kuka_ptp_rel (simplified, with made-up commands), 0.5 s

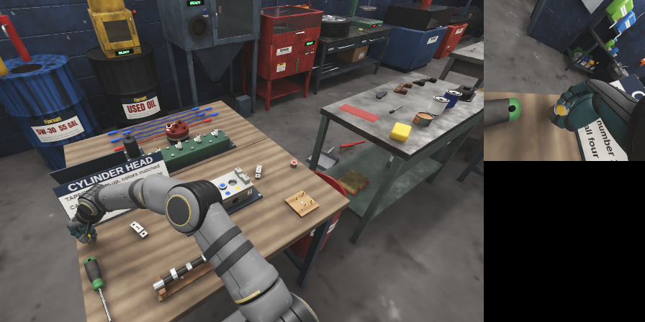R joints -3 61 38 65 -31 28 -8, 601 294 45, 0 0 -100, 71 71 0, 20, tips 13 23 104, 20 56 105, 5 56 105. Torso joints 535. Base. Camera 11 114 696, 64 -41 -65, -54 -84 0

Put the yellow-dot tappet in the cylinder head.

PTP_REL {A1 16.18, A2 -15.56, A3 3.92, A4 18.05, A5 2.04, A6 -1.94, A7 4.80}
GRIP(5.3)
SET_thumb({thumb_x 0.8, thumb_y 7.5, thumb_z -5.0})
SET_index({index_x -0.1, index_y -3.9, index_z -2.0})
SET_middle({middle_x 0.2, middle_y -4.1, middle_z -2.1})
